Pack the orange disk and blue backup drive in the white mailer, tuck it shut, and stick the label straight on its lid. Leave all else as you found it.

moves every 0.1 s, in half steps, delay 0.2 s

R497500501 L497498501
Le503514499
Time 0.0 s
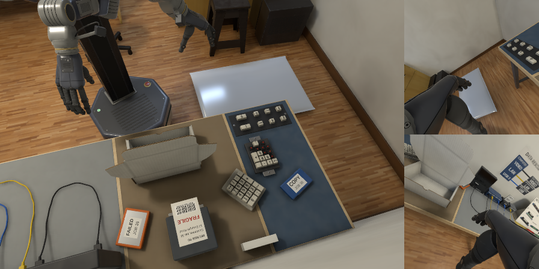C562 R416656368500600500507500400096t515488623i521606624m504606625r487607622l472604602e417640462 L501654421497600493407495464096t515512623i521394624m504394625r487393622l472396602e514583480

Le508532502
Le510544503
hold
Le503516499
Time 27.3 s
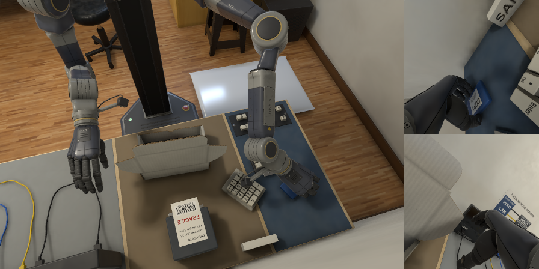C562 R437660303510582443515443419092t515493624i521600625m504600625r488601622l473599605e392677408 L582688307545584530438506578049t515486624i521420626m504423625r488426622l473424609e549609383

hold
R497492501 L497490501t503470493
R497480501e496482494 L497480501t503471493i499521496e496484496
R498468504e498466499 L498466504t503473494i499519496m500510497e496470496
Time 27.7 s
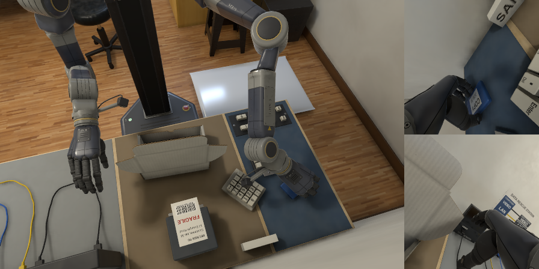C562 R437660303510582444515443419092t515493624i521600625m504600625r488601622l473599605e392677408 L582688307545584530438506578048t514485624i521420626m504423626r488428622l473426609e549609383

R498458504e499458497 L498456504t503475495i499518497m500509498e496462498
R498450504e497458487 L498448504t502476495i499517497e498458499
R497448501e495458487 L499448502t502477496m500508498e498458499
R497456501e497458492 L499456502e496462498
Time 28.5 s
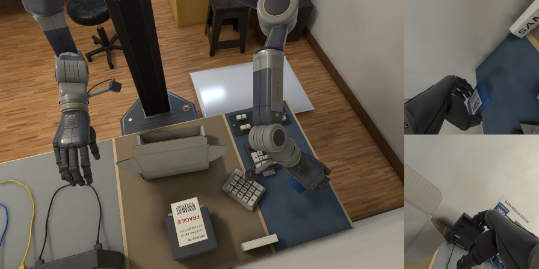C562 R436642303510582443515443419092t515493624i521600625m504600625r488601622l473599605e391662406 L582670307545584530438506578049t515486624i521420625m504423626r488429622l473427609e549593383

R499460502e499458497 L498458504e496462496
R496458503e499458497 L499456502e496462496
R498458504e499458497 L497456501e496462496
R499458502e499458497 L497456501e497462496
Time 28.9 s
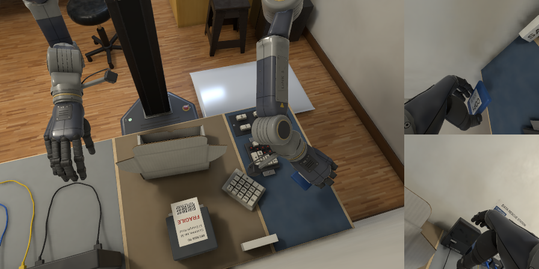C562 R437633303510582443515443419092t515493624i521600625m504600625r488601622l473599605e391653406 L582662307545584530438506578049t515486624i521420625m504423626r488429622l473427609e549584383

R497460501e499458497 L498456504t501477496i500516498e496462498
R497462501e500460500 L498460504e496466496
R499470502e503460508 L499470502e492472494
R499482502e503474508 L497482501e492484494
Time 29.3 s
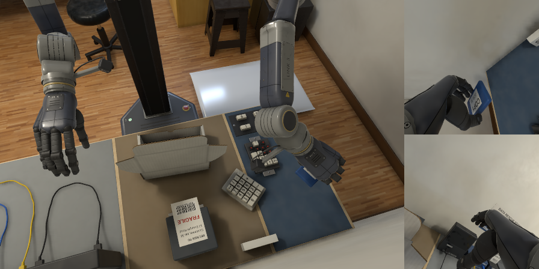C562 R436624303510582443515443419092t515493624i521600625m504600625r488601622l473599605e391643406 L582652307545584530438506578049t515486624i521420626m504423626r488429622l473427609e549575383

hold
hold
hold
hold
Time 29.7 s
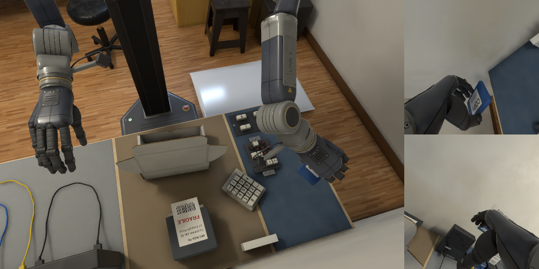C562 R437621303510582444515443419092t515493624i521600625m504600625r488601622l473599605e392638408 L582650307545584530438506578049t515486624i521420626m504423626r488429622l473427609e549570382

R498498504 L498496504
L495496506500504500500
L486496515500512500500
L477496524500522500500
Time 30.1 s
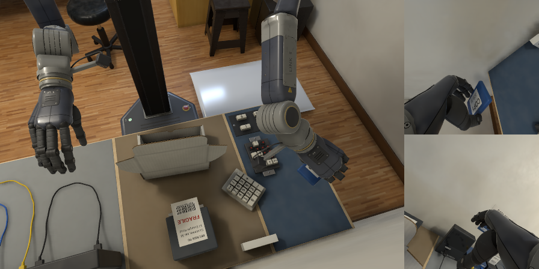C562 R437621303510582443515443419092t515493624i521600625m504600625r488601622l473599605e392638408 L582650307545584530438506578049t515486624i521420626m504423626r488429622l473427609e549570383

L469496531500530500500
L465496539500536500500
L459498542500538500500e544490555
L456498543500538500500
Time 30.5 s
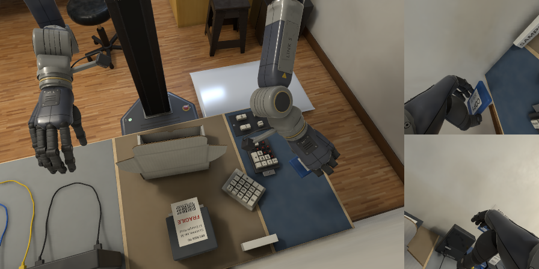C562 R437621303510582443515443419092t515493624i521600625m504600625r488601622l473599605e392638408 L577649312551584521454506589049t515486624i521420626m504423626r488429622l473427609e555566389

L454498542500538500500
L452498543500538500500
L446502547501538503500t501478496m501507498
L443502548502538501500e520488541
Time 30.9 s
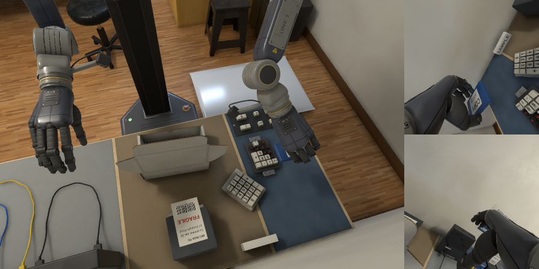C562 R437621303510582443515443419092t515493624i521600625m504600625r488601622l473599605e391638407 L568649320555584505482506598049t515486624i521420626m504423626r488429622l473427609e564563401

L438504548500538500500e514492534
L434506548500538500500t501477496e512498530
L429508548502536501500
L425510548502536501500
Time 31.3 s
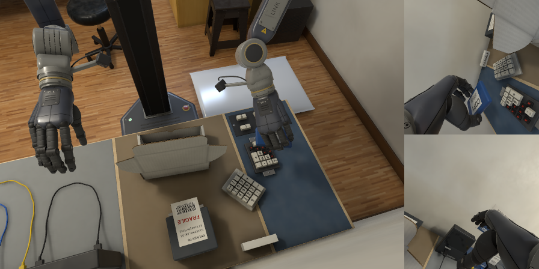C562 R437621303510582443515443419092t515493624i521600625m504600625r488601622l473599605e392638407 L554650329553584488512506599049t514485624i521420626m504423626r488429622l473427609e569560410

L420514545500538500500
L416516539500538500500e504518511
L413516531500538500500e499518497
L412518523500538500500e497524492
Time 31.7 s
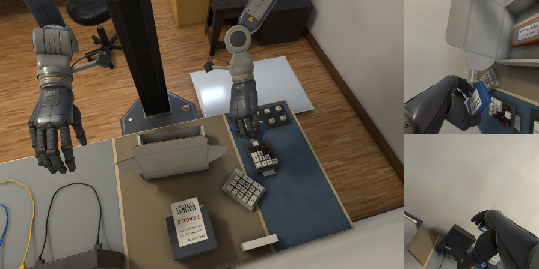C562 R437621303510582443515443419092t515493624i521600625m504600625r488601622l473599605e392638408 L537653338548584474539506592049t514485624i521420626m504423626r488429622l473427609e571563417

L415520518502538501500e494526486
L416522512501538503500e490520475
L417522506499538502500t503477496m500508498
L420522500500538500500
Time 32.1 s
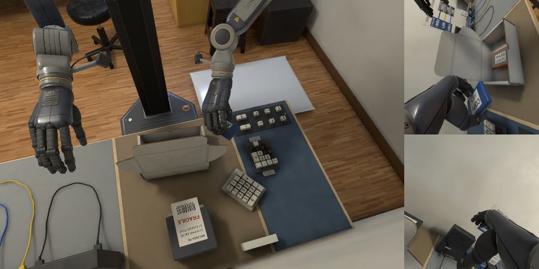C562 R437621303510582443515443419092t515493624i521600625m504600625r488601622l473599605e391638407 L518657342538584462564506576049t514485624i521420626m504423626r488429622l473427609e570568416

L425522494500538500500
L428520487500538500500
L431520481500538500500
L436520480499538502500
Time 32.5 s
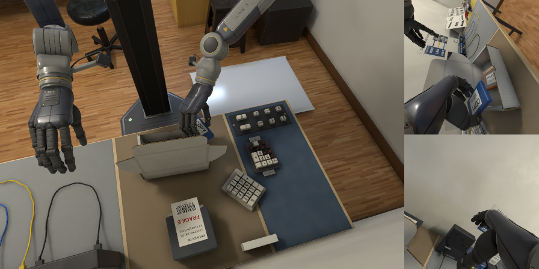C562 R437621303510582443515443419092t515493624i521600625m504600625r488601622l473599605e392638408 L501663341526584452584506555049t515485624i521420626m504423626r488429622l473427609e567573408

L439518479499538502500
L447516480500534500500
L461512485500524500500
L475508492500514500500
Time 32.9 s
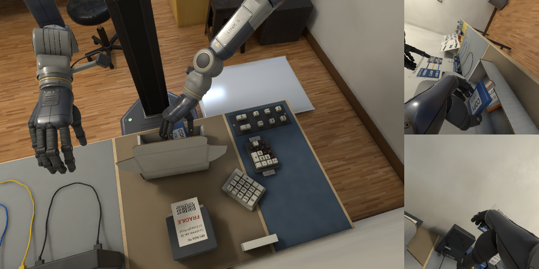C562 R436621303510582443515443419092t515493624i521600625m504600625r488601622l473599605e392638408 L486667336511584447596506528049t515485624i521420626m504423626r488429622l473427609e561577399

L488502496499506502500
L497498501499502502500
hold
hold
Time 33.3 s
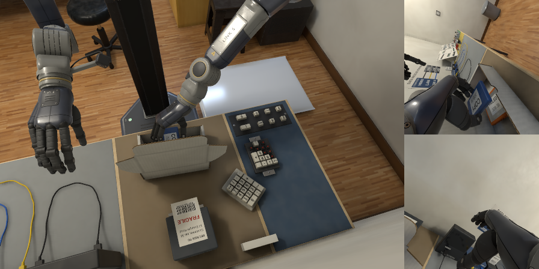C562 R436621303510582443515443419092t515493624i521600625m504600625r488601622l473599605e392638408 L482669334505584446598506519049t515485624i521420626m504423626r488429622l473427609e558579395

L501518489
L503540481
L503554486
L501556494
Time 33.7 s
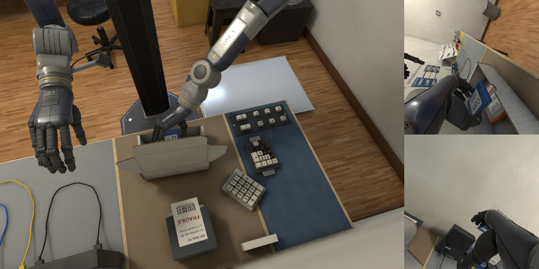C562 R436621303510582443515443419092t515493624i521600625m504600625r488601622l473599605e392638408 L482672332505584446598506519049t515485624i521420626m504423626r488429622l473427609e558580395

L501544498
L499530502
L499514502
L499504502
